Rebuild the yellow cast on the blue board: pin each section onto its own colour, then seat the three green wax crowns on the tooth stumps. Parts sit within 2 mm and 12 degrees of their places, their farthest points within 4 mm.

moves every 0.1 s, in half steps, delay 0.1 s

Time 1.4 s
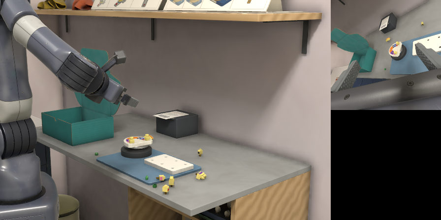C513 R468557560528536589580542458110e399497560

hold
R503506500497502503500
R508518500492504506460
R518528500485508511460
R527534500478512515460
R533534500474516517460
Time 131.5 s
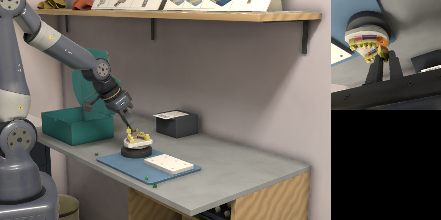C513 R474598622546585527448501586014e395497566

R501498499
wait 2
R500504500
R500508500501498499500
hold
R500504497
R500504497
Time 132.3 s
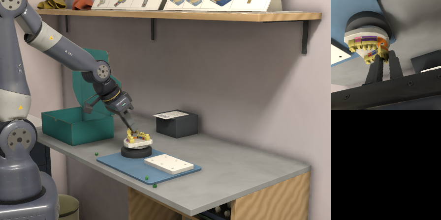C513 R474599622546584528448501585014e396497566

R500506500
R501506499
R501506496
R501504496
R500504497
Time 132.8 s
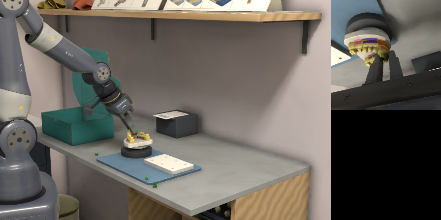C513 R475601622546584528448501585014e397497567

R501502499
hold
hold
R501504499499500499490
R501510499
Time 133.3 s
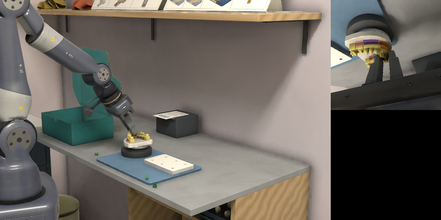C513 R475601622546584528448501585014e397497567

R501512499
R501512499
R501510499
R501510499499500501500
hold
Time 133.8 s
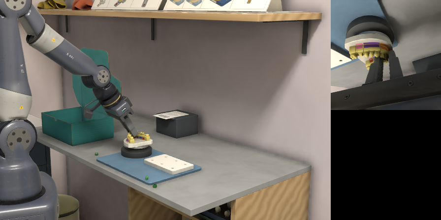C513 R475603622547584527448501585014e398497568

hold
R501504499
R501502499
R500500500
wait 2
R501500499501500501510
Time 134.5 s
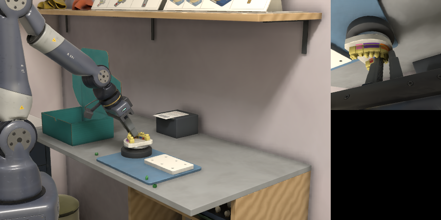C513 R475603622546585527448502585014e398497568

R501500499501500501506
hold
hold
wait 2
R499484499
R499466499
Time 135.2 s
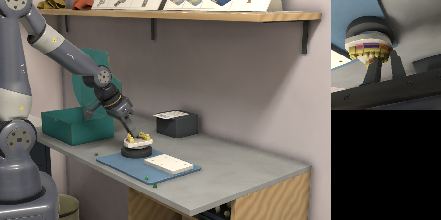C513 R475603622546585527448501585020e397497568

R501446493499496499500
R505436486494490500500
R507454471489482501500
R512482460483472501500
R514498451482468500500
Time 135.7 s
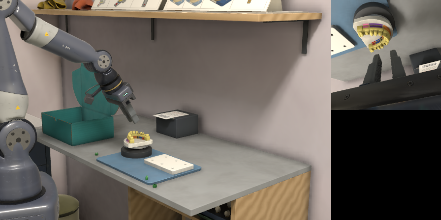C513 R476591617543586526439506579020e390497563

R514502448480466501500
R513504450480466501500
R514504451482466500500
R513504450482466500500
R513504450482466502500
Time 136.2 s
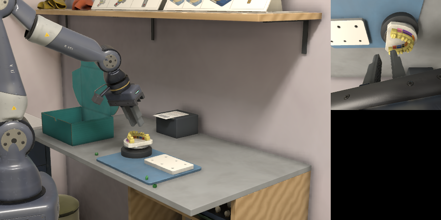C513 R479591604535591523418517554020e391497564

R513506450485464502500
R513506450485464502500
R512506451485464502500
R513506453485464502500
R514508451486464504500
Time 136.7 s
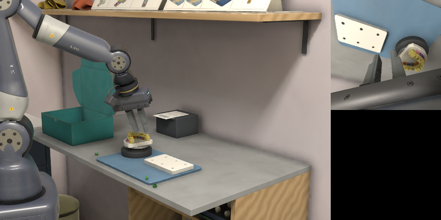C513 R483593591525595519405521521020e397497566

R513508450487466502500
R512510451489466503500
R512510451489464503500
R514512451489462503500
R513512450490462505500
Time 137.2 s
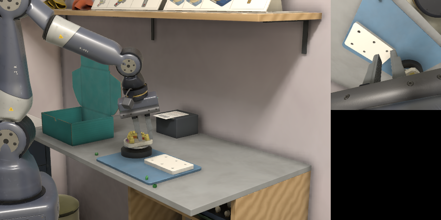C513 R486595577516598515403518486020e405497565

R512514451490464505500
R512514451490464505500
R512518451492462506500
R513518450492462506500
R513522450493462505500
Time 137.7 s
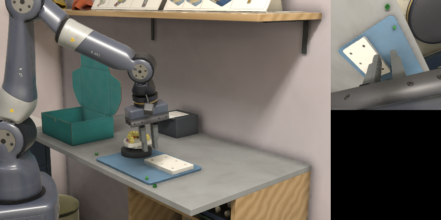C513 R490600564506599511413510452020e415499563

R512524451495462506500
R512530451496464507500
R512536451496464507500
R510544456496468507500
R508546464496472504500
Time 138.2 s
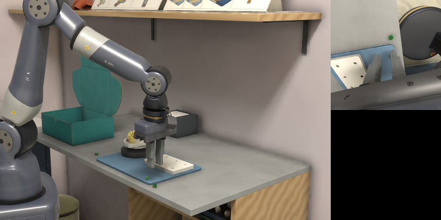C513 R493608551496600507434503425020e428503559

R506538476497482503500
R502526489499490501500
R498512496
hold
hold
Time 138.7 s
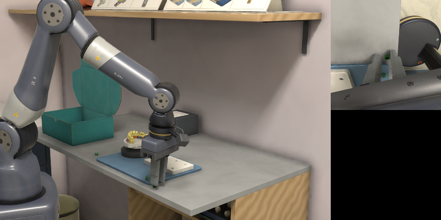C513 R494615546493600505444500417020e433506557

R500500500
hold
R500508500500500497500
R499514501498498496500
R497514500
R499510499
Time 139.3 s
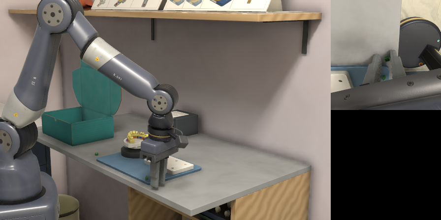C513 R494618547494600504444500417020e434506557

hold
hold
R499498501500500500497
hold
R500500500
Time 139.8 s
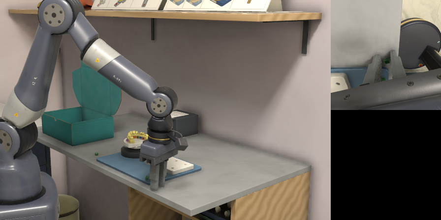C513 R494618547494600504444500417017e434506557

R499500499500500500497
hold
R500498500500500500497
R500500500
R500500500500500500497
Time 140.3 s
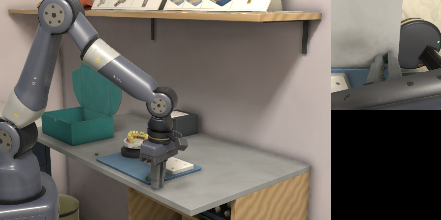C513 R494618546494600504444500417011e434506557

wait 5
R497500500
hold
R497500500
hold
hold
R499490501503500500500
R500478503504502498500
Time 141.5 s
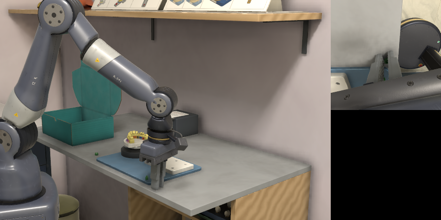C513 R494618547494600505445501417011e434506557

R505464510514506496500
R508456518524512494500
R508462521529514494500
R508472524532514494500
R508478524532514494500
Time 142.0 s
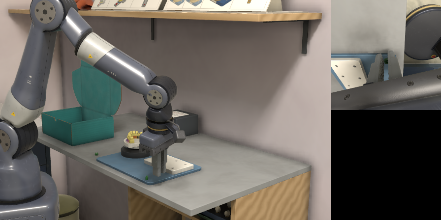C513 R496609551500597526437520425011e430504555

R510482522531512496500
R508486521527510497500
R507490517524514500500
R502494510516530512500
R500498503509552526500
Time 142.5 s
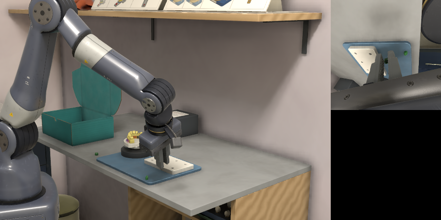C513 R498606556506588547425535443011e430505552

R500500500505570537500
R499500499505580542500
R499500499505584545500
R500500500505586548500
R499500501507584546500
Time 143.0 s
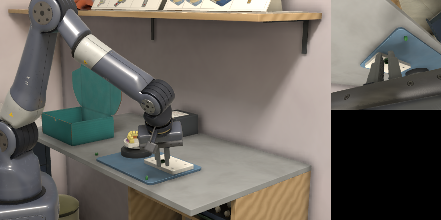C513 R498606556506588547401500513011e430505552

R499500501507584546500
R499498499505586548500
R500498500505586548500
R500500500507586546500
R497500500505584545500
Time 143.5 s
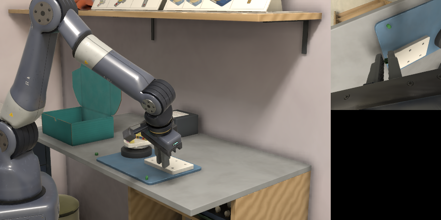C513 R498606556506588547448462577011e431505552

R497500500505584545500
R500498500507586546500
R500498500505588548500
R500500500505586548500
R499500501507586546500
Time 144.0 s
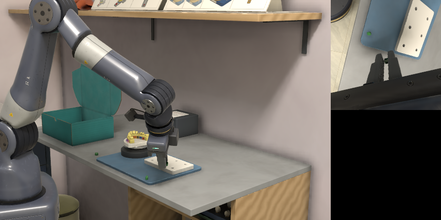C513 R498606556506588547536455582011e430505552

R499500499507586546500
R499498499505586545500
R500498500505584545500
R499498501506574541500
R500500500506562535500
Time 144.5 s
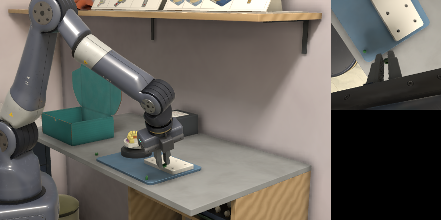C513 R498606556506588547595480526011e430505552

R502498507512540519500
R504494514520520505500
R505494518527510500500
R508494521530510500500
R510494522533510500500
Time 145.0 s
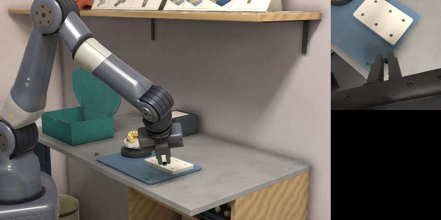C513 R499605560510578562599487500011e433507549

R508496524533510500500
R508498524534510501500
R508500524534510501500
R508502524534510501500
R510502522533508502500
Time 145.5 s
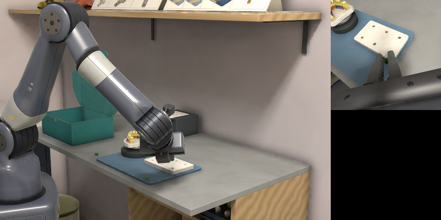C513 R502604567516555582599490487011e440512544

R508504524534508504500
R508508524533506502500
R507512522531506501500
R507514519528504501500
R504514514521504503500
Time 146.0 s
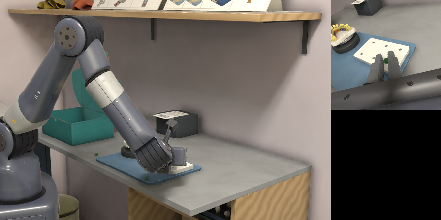C513 R504607573520530593598498480011e450521539

R502514510514502502500
hold
hold
hold
hold
